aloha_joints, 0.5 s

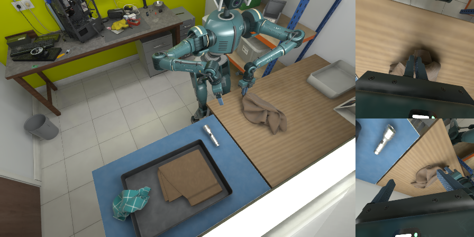R joints 111 71 -97 111 109 -79 -20, 434 -272 279, 17 33 -93, -87 50 2, 110. L joints 96 16 -117 116 73 -66 104, 362 27 66, 17 -1 -99, 0 100 -1, 7. Torso joints 406. Base. Camera 910 -745 1021, -50 21 -84, 44 90 -4
[1.669, 0.283, -2.047, 2.018, 1.272, -1.153, 1.813, 0.06, 1.932, 1.246, -1.693, 1.942, 1.901, -1.386, -0.347, 1.00, 0.406, 0.000, 0.000, 0.000]

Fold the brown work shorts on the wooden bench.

[1.583, 0.267, -2.073, 1.981, 1.273, -1.124, 1.798, 0.42, 1.932, 1.247, -1.693, 1.942, 1.901, -1.386, -0.347, 1.00, 0.406, 0.000, 0.000, 0.000]
